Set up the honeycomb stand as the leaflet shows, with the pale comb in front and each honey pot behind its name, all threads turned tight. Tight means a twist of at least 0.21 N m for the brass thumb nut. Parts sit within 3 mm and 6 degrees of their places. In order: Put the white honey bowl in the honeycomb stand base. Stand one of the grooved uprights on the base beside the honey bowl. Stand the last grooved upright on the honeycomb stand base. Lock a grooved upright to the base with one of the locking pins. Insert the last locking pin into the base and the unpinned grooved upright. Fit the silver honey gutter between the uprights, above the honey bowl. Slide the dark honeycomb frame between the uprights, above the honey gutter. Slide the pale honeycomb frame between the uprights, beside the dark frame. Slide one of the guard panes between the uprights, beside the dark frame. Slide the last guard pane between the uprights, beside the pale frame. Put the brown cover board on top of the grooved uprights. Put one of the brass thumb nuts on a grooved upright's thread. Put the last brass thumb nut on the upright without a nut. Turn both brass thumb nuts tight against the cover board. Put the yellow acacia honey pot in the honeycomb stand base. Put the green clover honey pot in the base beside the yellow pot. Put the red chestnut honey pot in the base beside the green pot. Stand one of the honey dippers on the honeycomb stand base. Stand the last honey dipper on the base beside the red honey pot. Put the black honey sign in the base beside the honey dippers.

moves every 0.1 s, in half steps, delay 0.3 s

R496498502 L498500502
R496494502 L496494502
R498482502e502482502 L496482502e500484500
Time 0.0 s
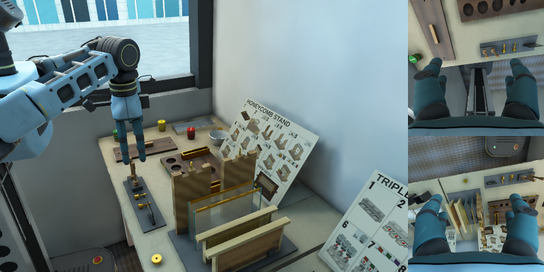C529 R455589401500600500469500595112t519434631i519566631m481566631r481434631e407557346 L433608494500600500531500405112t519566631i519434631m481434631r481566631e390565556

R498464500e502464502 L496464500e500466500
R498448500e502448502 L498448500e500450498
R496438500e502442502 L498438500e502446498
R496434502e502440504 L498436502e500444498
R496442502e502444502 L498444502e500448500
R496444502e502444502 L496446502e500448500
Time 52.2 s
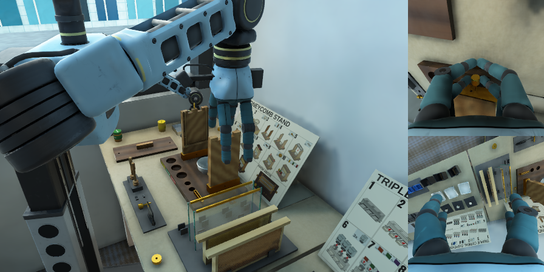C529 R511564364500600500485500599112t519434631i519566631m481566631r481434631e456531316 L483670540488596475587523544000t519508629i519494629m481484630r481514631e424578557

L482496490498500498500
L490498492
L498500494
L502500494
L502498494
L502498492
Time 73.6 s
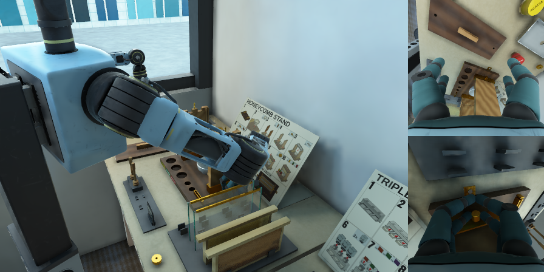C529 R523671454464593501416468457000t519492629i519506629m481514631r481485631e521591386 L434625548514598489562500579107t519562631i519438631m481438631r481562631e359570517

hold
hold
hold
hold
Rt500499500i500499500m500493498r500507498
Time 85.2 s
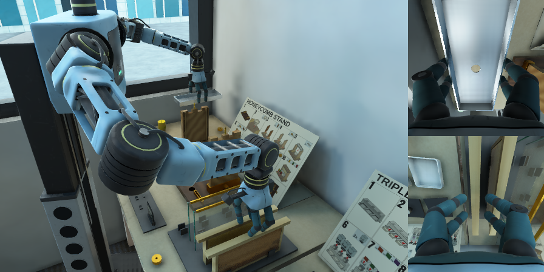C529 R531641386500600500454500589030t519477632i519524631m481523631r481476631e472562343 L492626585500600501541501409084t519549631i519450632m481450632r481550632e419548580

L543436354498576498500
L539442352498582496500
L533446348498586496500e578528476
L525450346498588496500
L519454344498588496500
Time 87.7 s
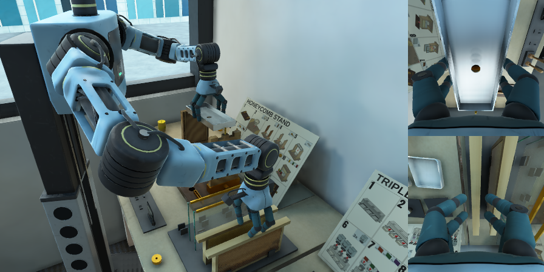C529 R531641385500600500454500589030t519477632i519524631m481523631r481476631e471562343 L504611493502600496411500455084t519549631i519450632m481450632r481550632e459566558

L490508512502500500500
L494510508504500502500
L498514502
L500518496504500504500
L500524494506500502500
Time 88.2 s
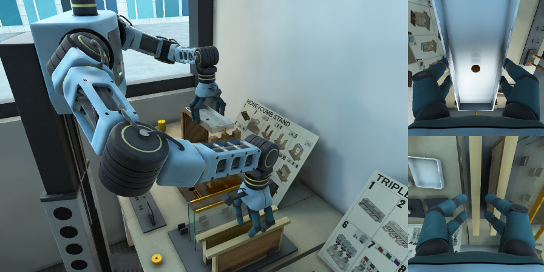C529 R531641385500600500454500589030t519477632i519524631m481523631r481476631e471562343 L503614495502600497411501455084t519549631i519450632m481450632r481550632e458567559

L500528494506500502500
L500520496
hold
hold
hold
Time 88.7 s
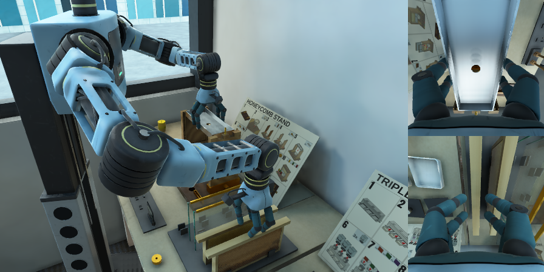C529 R531641385500600500454500589030t519477632i519524631m481523631r481476631e472562343 L503619494500600501411500455084t519549631i519450632m481450632r481550632e460569556

hold
hold
L498498504
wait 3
L498522500
L498546500
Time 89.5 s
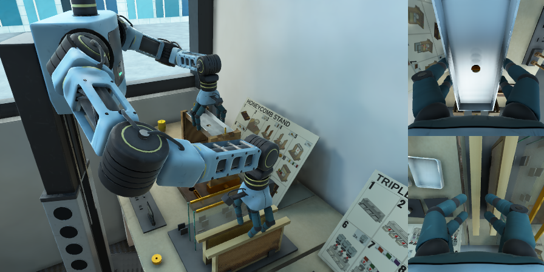C529 R531641385500600500454500589030t519477632i519524631m481523631r481476631e471562343 L503619494500600501411500455084t519549631i519450632m481450632r481550632e460569556

L498574500
L498586500
L496596500
L496596502
L496584502
L496568502
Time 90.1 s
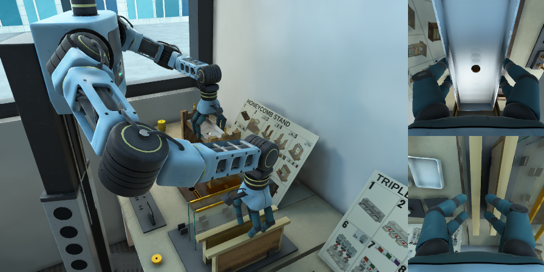C529 R531641385500600500454500589030t519477632i519524631m481523631r481476631e472562343 L504632494500600501411500455084t519549631i519450632m481450632r481550632e458573554

L498550500
L498534500
L498522500
L498514502
hold
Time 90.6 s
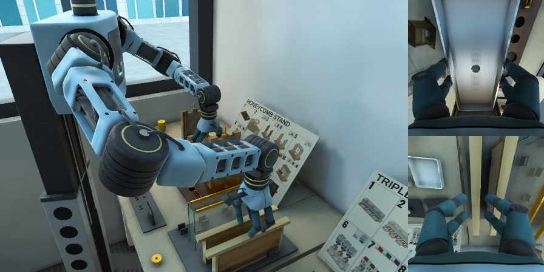C529 R531641385500600500454500589030t519477632i519524631m481523631r481476631e471562343 L504649494500600501411500455084t519549631i519450632m481450632r481550632e457578552

hold
hold
R498518500 L498500500t500489501i500517501m500517501r500484501
R496536498 Lt500501500i500501500m500501500r500501500
R496550498500502500500 Lt500502500i500498500m500498500r500502500
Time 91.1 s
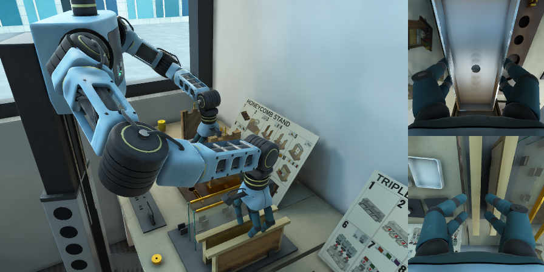C529 R531641385500600500454500589030t519477632i519524631m481523631r481476631e472562343 L504651494500600501411500455084t519549631i519450632m481450632r481550632e456578551

R496548500t500506500i500494500m500494500r500506500 Lt500504500i500496500m500496500r500504500
R496536500i500490500m500490500r500511500 L496490500t500507500i500494500m500493500r500506500
R496520502t500506500i500495500m500495500r500505500 L496478502i500494500r500506500
R498506500t500506500i500495500m500495500r500505500 L498468502i500497500m500497500r500503500
Rt500505498i500494498m500494498r500506498 L498468502t500501500
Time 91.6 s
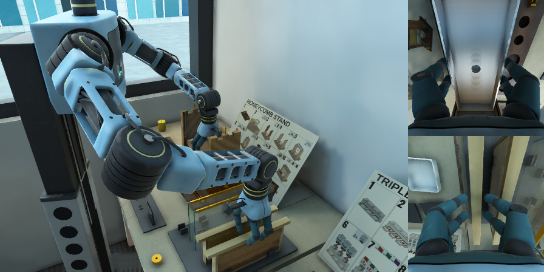C529 R531649385499600500455500589025t519480632i519521631m481521631r481479631e472565345 L504651494500600501411500455091t519553631i519446631m481446631r481554632e456579551

Rt500511495i500482493m500482493r500518493 L498478500
Rt500517491i500473486m500473486r500526486
Rt500515493i500475488m500475488r500524488
hold
Rt500516493i500474487m500474487r500525487
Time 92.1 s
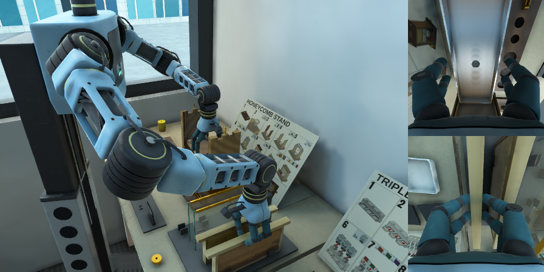C529 R530651385500600500455500589015t519485631i519516631m481516631r481485631e472566345 L503646494500600501411501455101t519558631i519442631m481442631r481558632e457577553

Ri500473486m500473486
hold
hold
hold
R498496502
R498496504
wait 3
R498474502 L498476502
R498450502 L498450500500496500500
R498420502 L496410500500482500500e506482508
R498398506 L492382498502464502500
R502372518 L488358500506440506500
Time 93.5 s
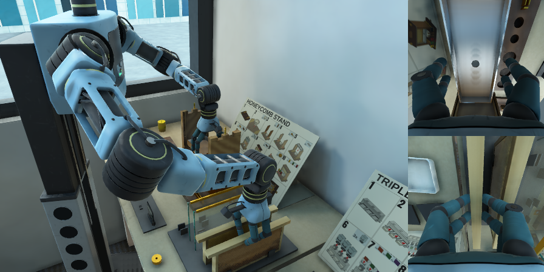C529 R531649385500600500455500589014t519485630i519515631m481515631r481485631e472565344 L504644494500600501411500455101t519558631i519442631m481442631r481558632e457576553

R506354534 L488348502508420510500e536458496
R510346554 L488348508510406514500e546430500
R510348572500498500500 L488354514510400516500e546404510
R509358592500492500500 L486366530510396520500e532386524
R505366606500484500500 L486380548506396522500e510380536
